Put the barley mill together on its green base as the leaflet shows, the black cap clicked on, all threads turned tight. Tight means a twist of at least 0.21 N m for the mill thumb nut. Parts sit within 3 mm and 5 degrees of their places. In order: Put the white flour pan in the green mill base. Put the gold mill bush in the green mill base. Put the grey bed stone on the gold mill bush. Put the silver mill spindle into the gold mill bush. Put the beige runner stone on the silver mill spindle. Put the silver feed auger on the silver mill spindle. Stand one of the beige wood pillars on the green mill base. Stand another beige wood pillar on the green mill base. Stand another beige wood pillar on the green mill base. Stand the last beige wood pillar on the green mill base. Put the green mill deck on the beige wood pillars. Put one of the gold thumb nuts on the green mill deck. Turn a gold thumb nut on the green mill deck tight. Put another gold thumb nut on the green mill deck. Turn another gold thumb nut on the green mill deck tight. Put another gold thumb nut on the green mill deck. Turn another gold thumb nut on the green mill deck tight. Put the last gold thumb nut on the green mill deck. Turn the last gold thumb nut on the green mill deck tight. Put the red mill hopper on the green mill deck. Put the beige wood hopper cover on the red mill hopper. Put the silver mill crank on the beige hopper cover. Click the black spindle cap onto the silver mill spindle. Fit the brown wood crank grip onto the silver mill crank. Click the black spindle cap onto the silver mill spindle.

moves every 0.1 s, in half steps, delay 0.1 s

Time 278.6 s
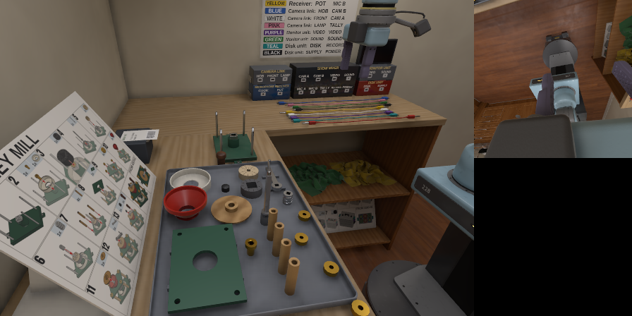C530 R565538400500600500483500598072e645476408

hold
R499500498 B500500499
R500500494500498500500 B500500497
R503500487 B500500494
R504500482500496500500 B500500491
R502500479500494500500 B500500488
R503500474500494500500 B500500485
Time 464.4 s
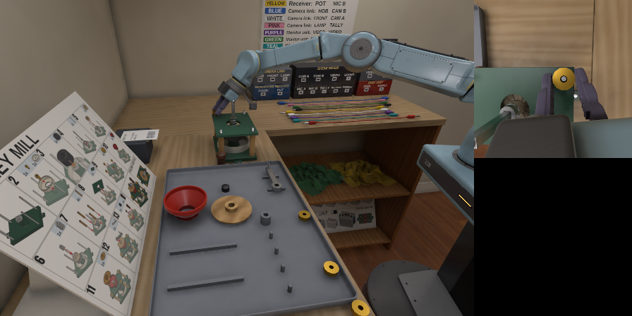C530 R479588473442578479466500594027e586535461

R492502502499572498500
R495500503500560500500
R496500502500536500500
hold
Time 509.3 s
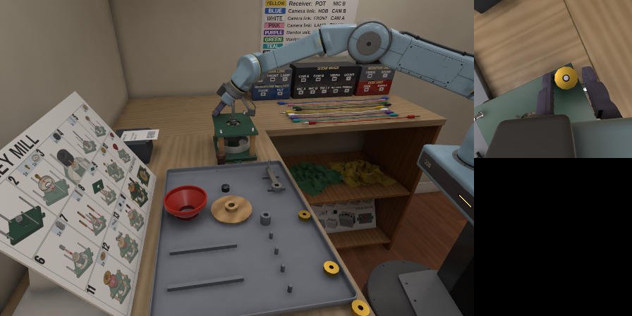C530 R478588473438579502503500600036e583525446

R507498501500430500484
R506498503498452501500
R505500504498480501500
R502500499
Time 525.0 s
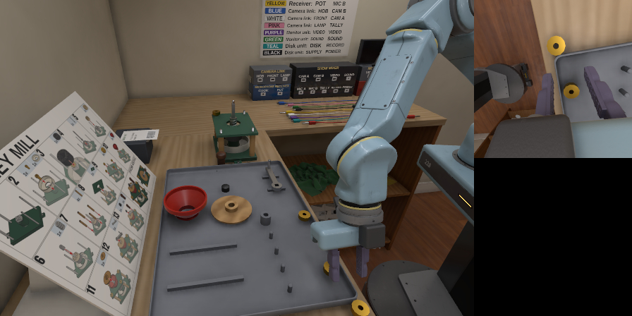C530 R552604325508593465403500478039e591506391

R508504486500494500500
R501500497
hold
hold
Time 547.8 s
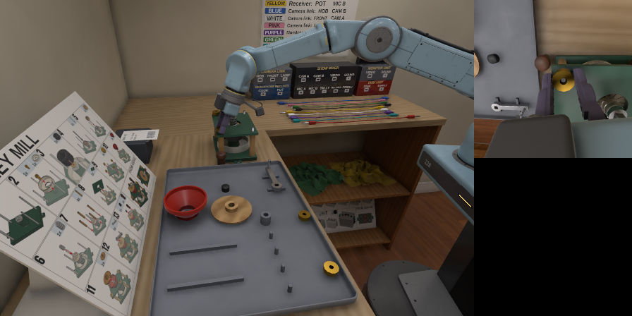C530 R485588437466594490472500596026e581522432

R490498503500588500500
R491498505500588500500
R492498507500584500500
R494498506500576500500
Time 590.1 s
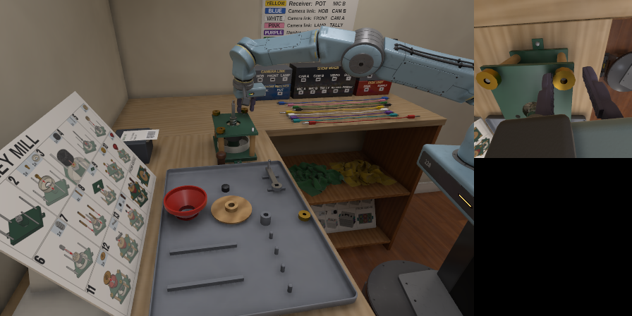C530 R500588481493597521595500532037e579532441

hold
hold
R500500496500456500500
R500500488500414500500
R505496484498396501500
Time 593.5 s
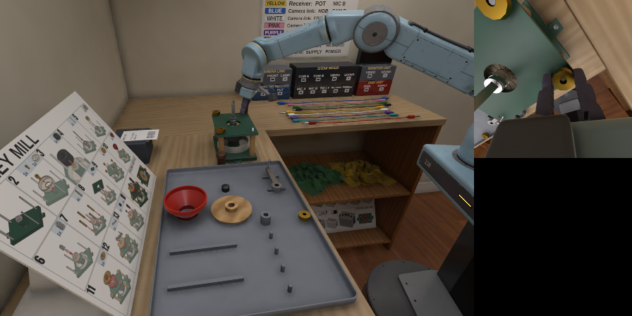C530 R501588479479597509541500591025e585518444

R492500511500600500500
R495500512500602500511
R498500508500578500500
R500500504501536502500
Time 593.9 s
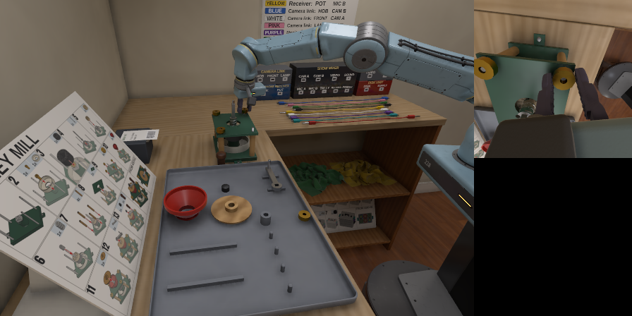C530 R500588480491598520592500540032e580528439

hold
hold
R500500500499472498500
R498500492499430498500
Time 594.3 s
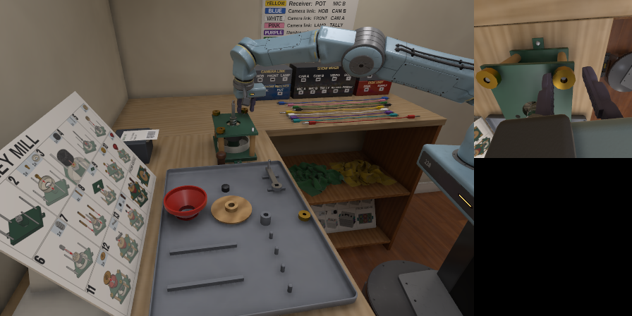C530 R500588481492597521594500534037e579531439

R501498486500406500500
R506498485501400502500
R510500490500402500500
R512500493500404500500
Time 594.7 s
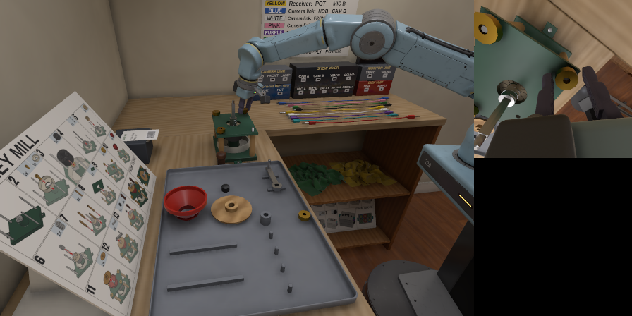C530 R500588478482597513558500581037e583521441

R513500495500404500500
R512498498500406500500
R513500499500410500500
R513500502500410500500
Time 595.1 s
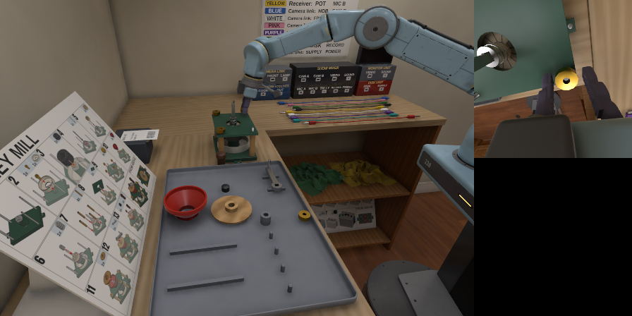C530 R503588477478598496482500598037e587517450

R514500504500410500500
R510502506498410501500
R507500508498412501500e496560543
R504500511500426500487e495566537
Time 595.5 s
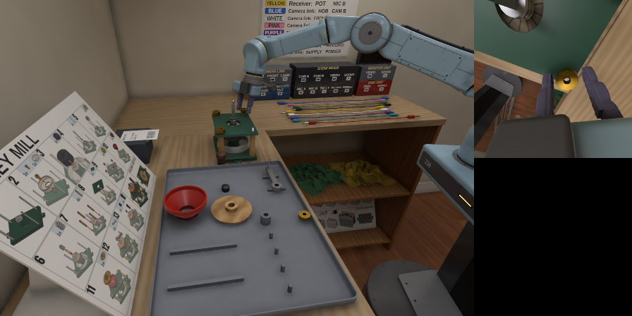C530 R506588478485597483425500566037e589522458

R503500510500460500500
hold
hold
R500500496500514500500
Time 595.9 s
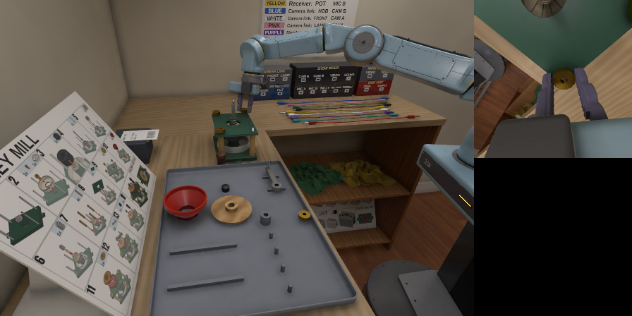C530 R506588479490597480410500544027e588531463

R496500493500548500495e505458484
R492502490500578500500e501442461
R490500494500592500500e498446451
R490500494500594500500
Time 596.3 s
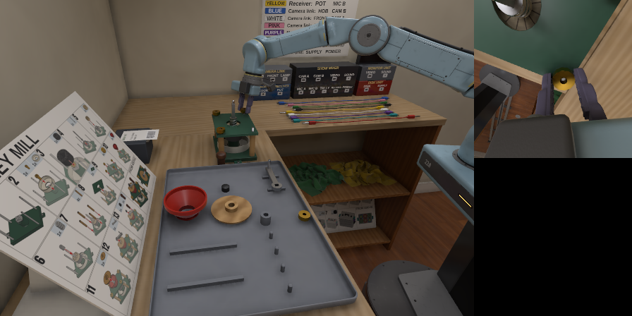C530 R505588478483597485434500575026e588524459

R489500497500594500500
R490500499499592498500
R491500500500592500500
R490500503500594500500
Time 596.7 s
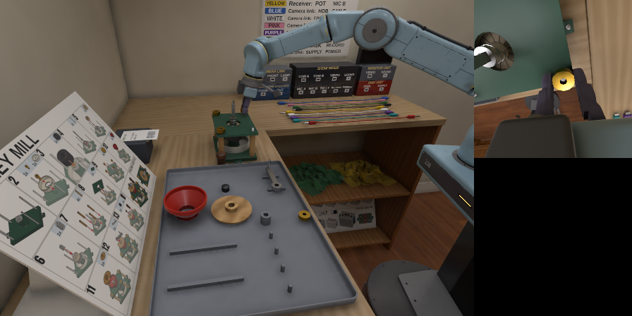C530 R503588478478597499497500600025e587517450

R491500505500598500500
R492500507500600500500
R493500508500600500500
R494500510500602500500
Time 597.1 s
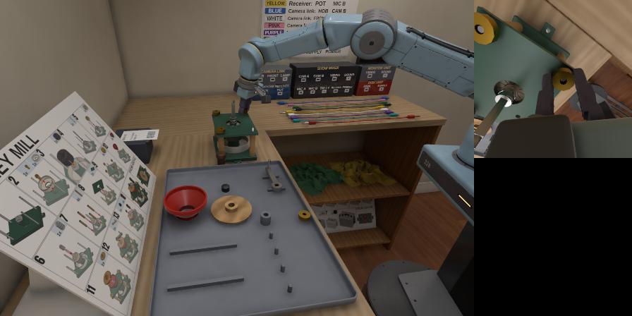C530 R501588479483598515565500576025e583521440

R496500509501592502500
R498500505501556502500
hold
R500500500498504501500
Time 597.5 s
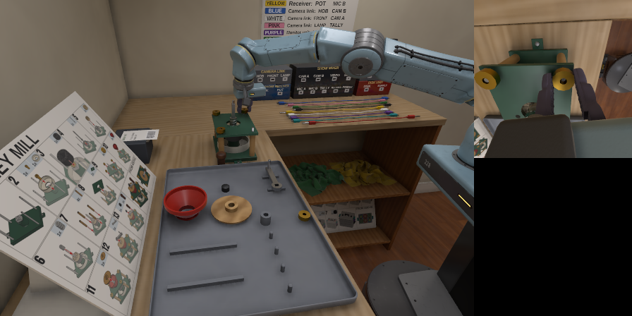C530 R500588481493597522594499533025e579532439

hold
hold
R500500500500500500511
hold
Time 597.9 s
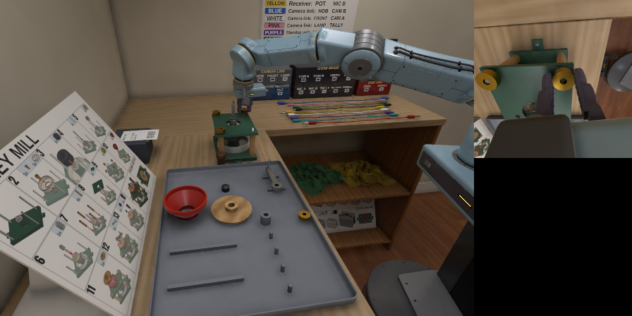C530 R500588481493597521595500532026e579533439

R500500500
hold
R499500498500490500500
R499500494500452500500
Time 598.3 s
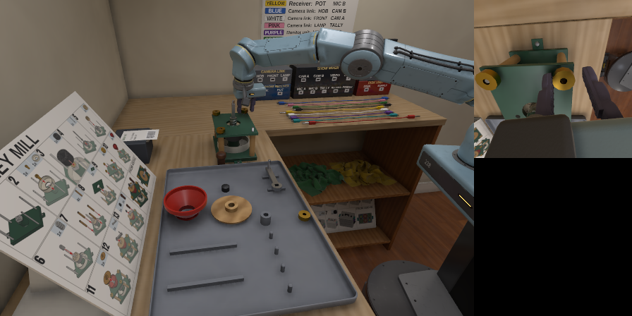C530 R500588481493597521595500532037e579533439

R500498488500414500500
R504498486498400501500
R508500489498400501500
R511500491500400500500
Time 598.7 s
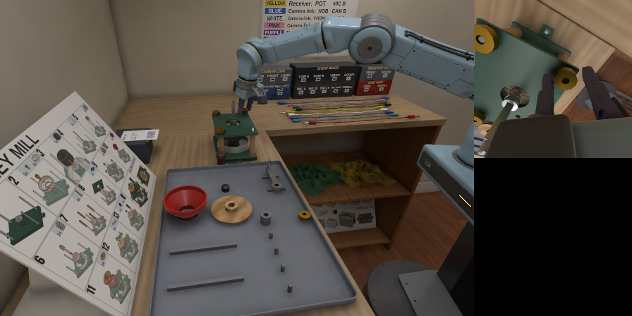C530 R500588478482598512558500581037e582523439

R514498492500404500500
R513498495500406500500
R512500498500404500500
R512500500500406500500
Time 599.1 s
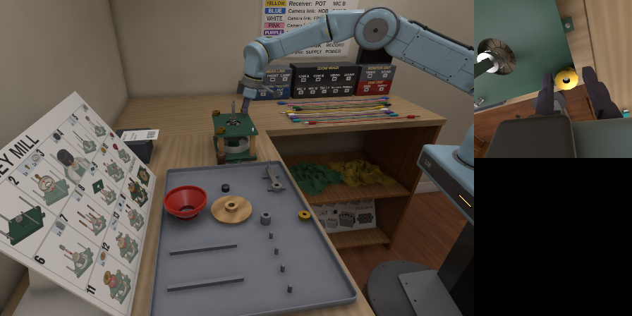C530 R503588477478598497489500599037e587517448

R514500504498410501500
R512500505498410501500
R508502507500412500500e498550542
R505502509500418500487e494566540
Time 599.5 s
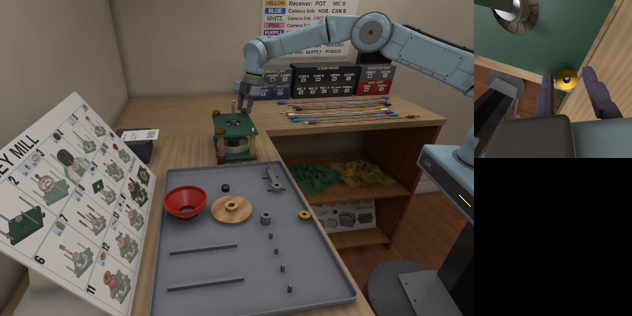C530 R506588477485597483428501570037e589521457

R504500511498448501500
R502500504498480501500
hold
R503500496500504500500
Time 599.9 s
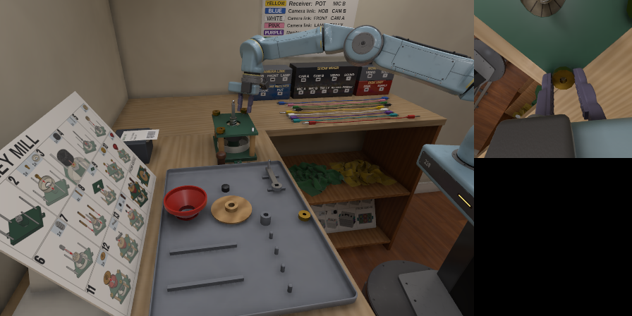C530 R506588479490597479410500543026e588531463

R498500492500534500500e501468490
R493500492499566498497e504452470
R491500491499584498500e505448463
R490500494500590500500
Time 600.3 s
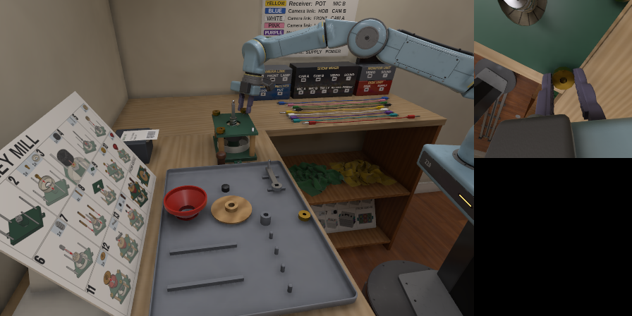C530 R505588479484597483428501569026e588526460

R490500494500590500500
R489500497500590500500
R488500500500592500500
R488500502500596500500
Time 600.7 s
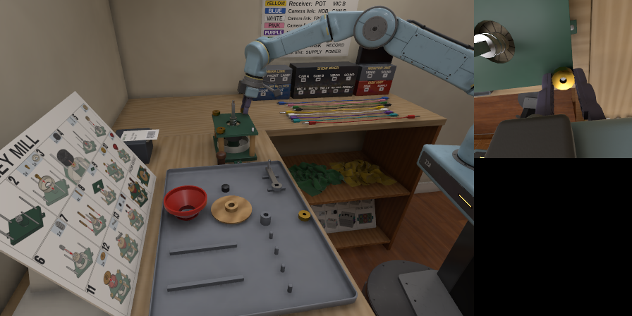C530 R503588478477597496487500599026e588517452

R489500504500596500500
R488500507500596500500
R489500509500600500500
R491500512500602500500
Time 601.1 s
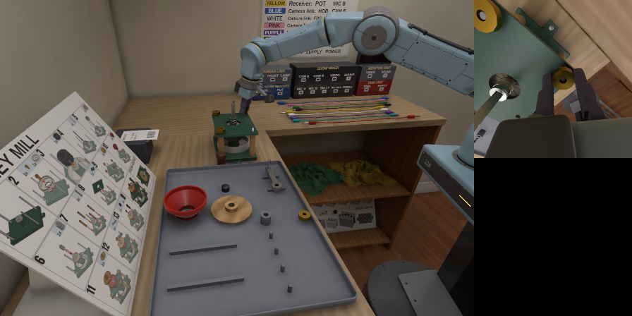C530 R501588479482598512555500583026e584519442

R493500513500602500500
R495500512501582502500
R497500506501542502500
hold
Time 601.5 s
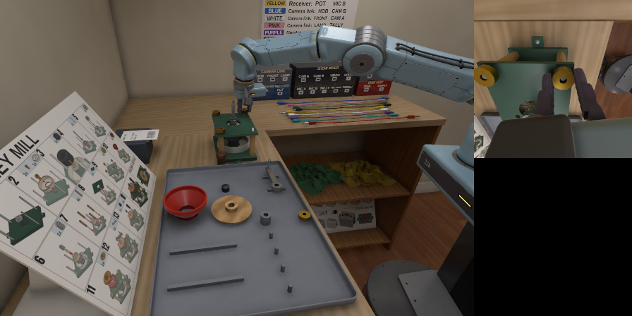C530 R500588481493598521594500534026e579531439

R499500503
hold
hold
R499500503501500502510
hold
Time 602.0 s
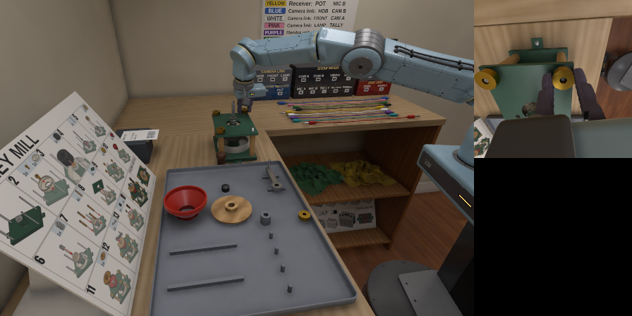C530 R500588481493598521595500532026e579532440

hold
hold
R501498497500476500500
R500498491500434500500
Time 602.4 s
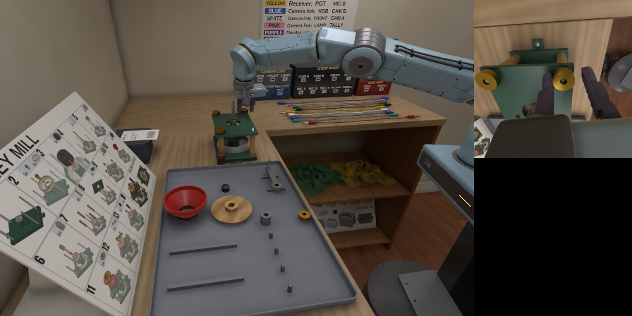C530 R500589481492597521594500534036e579532439

R501498486500408500500
R506498485500400500500
R509500488500402500500
R511500491500402500500
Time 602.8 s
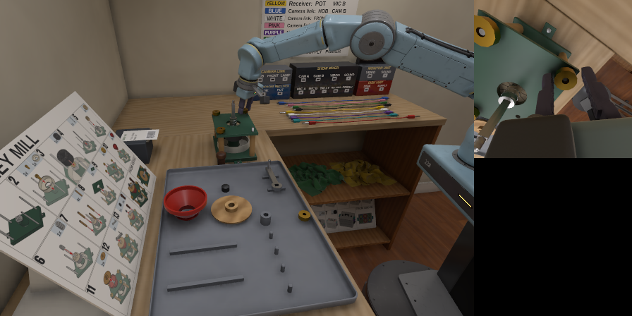C530 R501588478481598511552500585036e583521441

R513500495500406500500
R512500498500408500500
R513498499500410500500
R513498502500408500500
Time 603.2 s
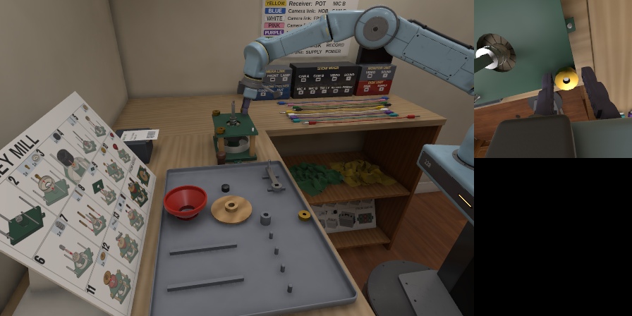C530 R503588477478598496484500599036e587517450

R513500502500408500500
R509502504498410501500e504540544
R507502508498414501500e499558544
R505502513500426500488e492566532
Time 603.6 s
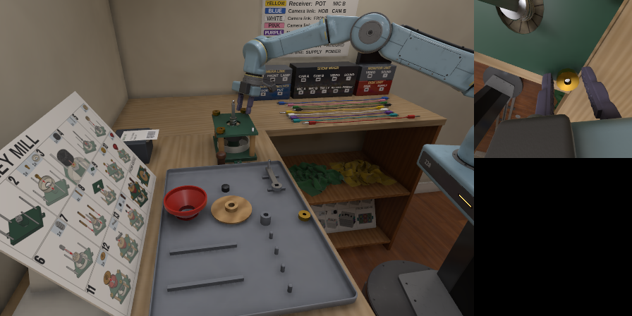C530 R506588478485597483425501566036e589522459

R502500508500456500500e494546517
R501500502e498514505
hold
R501500497500508500500
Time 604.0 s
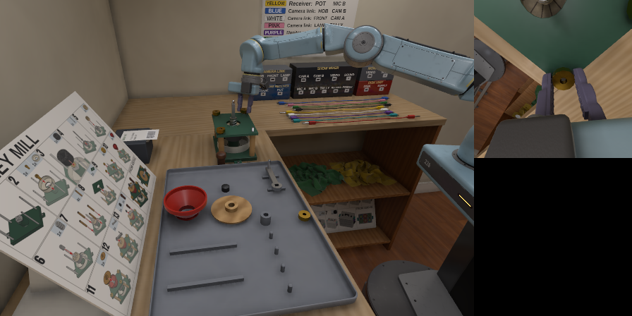C530 R506588479490597479410500543026e588531463

R497500495500540500500e505464488
R493500492499572498497e505444468
R492500493499588498500e500442454
R490500494500590500500
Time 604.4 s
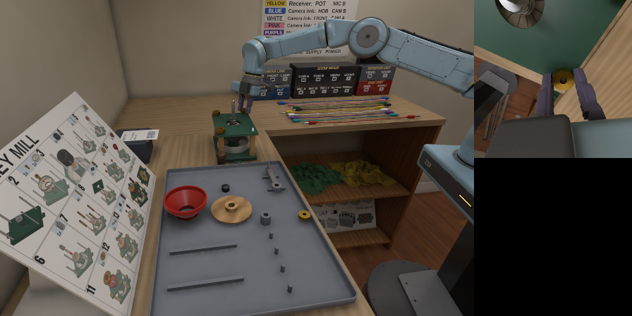C530 R505588478484597484431501572026e589525461

R491500496500588500500
R490500499500590500500
R489500501502592499500
R490500503500594500500
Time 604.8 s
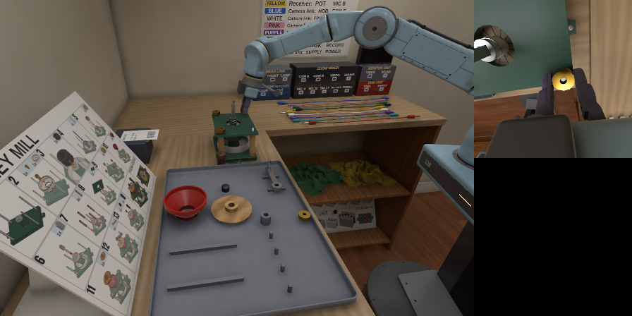C530 R503588478477597498491500600026e588517452

R489500504500594500500
R490500508500598500500
R491500509500598500500
R492500511500602500500
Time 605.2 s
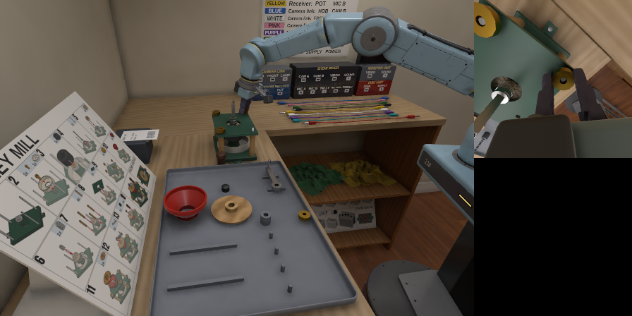C530 R501589479482597513559500581026e584519442

R495500512500600500500
R498500508500574500500
R500500504500532500500
hold
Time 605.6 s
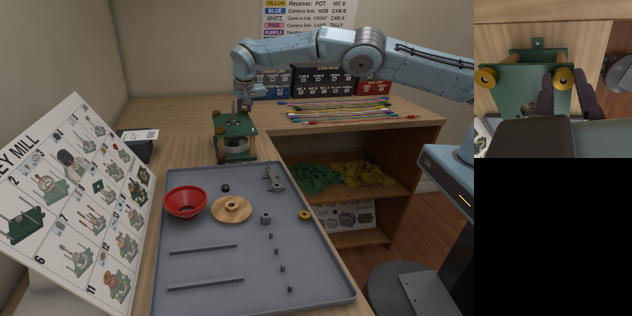C530 R500588481493598521594500533026e579531439

R500500500
hold
R500500500500500500511
hold
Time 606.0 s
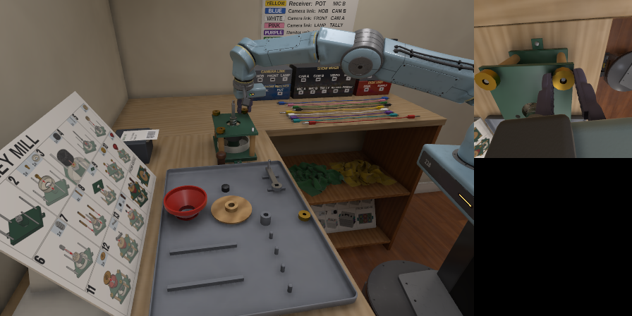C530 R500588481493598521595500532026e579532440

hold
hold
R500500500500498500500
R500500496500468500500
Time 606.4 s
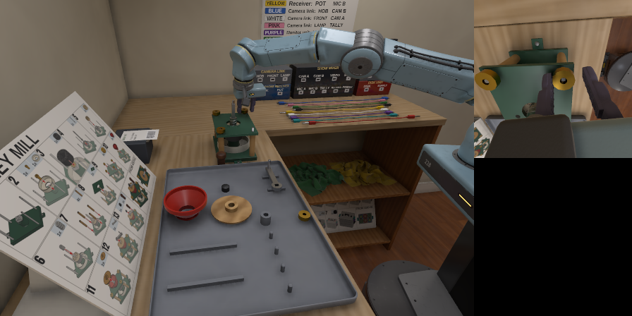C530 R500588481493598521595500532037e579533440

R499500489500426500500
R501498486500404500500
R507498487500400500500
R510498490500400500500
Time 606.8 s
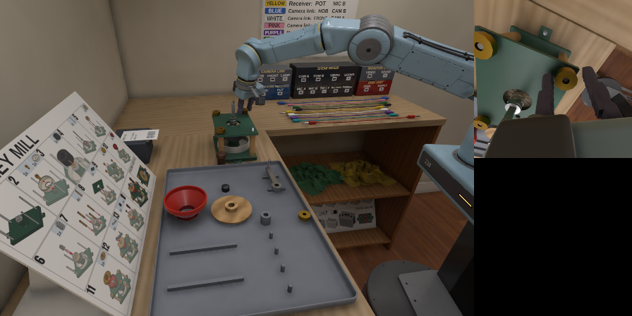C530 R500589479483598514564500577037e581524440

R512498493498402501500
R511500496498406501500
R512500498501408502500
R513500499501408502500
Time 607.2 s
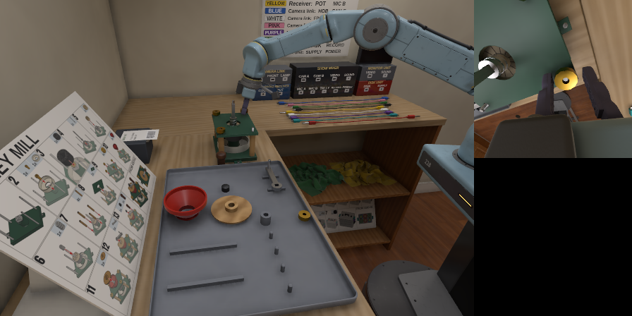C530 R503589477478598499498501600037e586517448

R513500502500408500500
R512502505499410498500
R510502506500414500500e503542542
R507500508498416501500e499560544
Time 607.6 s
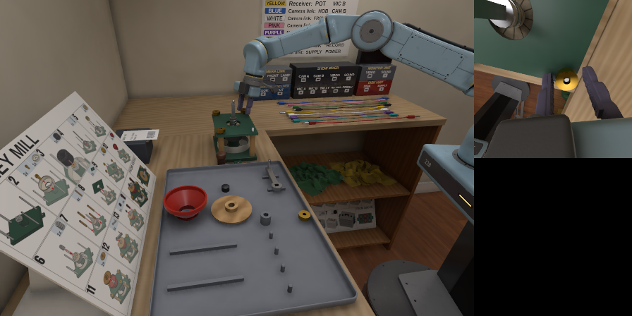C530 R505589477484598485435501576037e589520457

R506500510498428501487e495562532
R502502508500464500500e496536514
R501500502500490500500
hold
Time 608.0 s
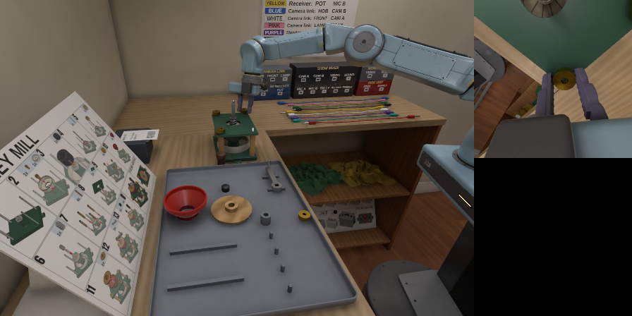C530 R506589479490597479410500544026e588531463

R500498496500514500500
R496498493500546500500e505458484
R493500492500576500497e500440463
R492498493500588500500e498442455
